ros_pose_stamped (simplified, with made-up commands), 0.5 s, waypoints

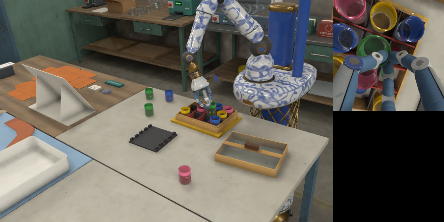R 363 -109 104, 1 42 -91, 99 -10 -3, 0, tips 0 -9 147, 5 5 146, -7 3 145. Base. Camera 1552 794 887, -62 -62 -47, -68 73 -8
pose: {position: {x: 0.3629, y: -0.1088, z: 0.1042}, orientation: {x: -0.726, y: -0.654, z: -0.147, w: 0.154}}
gripper: {position: 0.0000}
thumb: {thumb_x: 0.0000, thumb_y: -0.0092, thumb_z: 0.1465}
index: {index_x: 0.0048, index_y: 0.0047, index_z: 0.1458}
middle: {middle_x: -0.0073, middle_y: 0.0034, middle_z: 0.1453}
base: {forward: 0.0000, left: 0.0000, turn_left: 0.000}

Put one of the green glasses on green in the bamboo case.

pose: {position: {x: 0.3630, y: -0.1086, z: 0.0722}, orientation: {x: -0.726, y: -0.654, z: -0.147, w: 0.154}}
thumb: {thumb_x: 0.0010, thumb_y: 0.0047, thumb_z: 0.1392}
index: {index_x: -0.0092, index_y: -0.0072, index_z: 0.1348}
middle: {middle_x: 0.0022, middle_y: -0.0063, middle_z: 0.1381}
base: {forward: 0.0001, left: -0.0001, turn_left: 0.000}
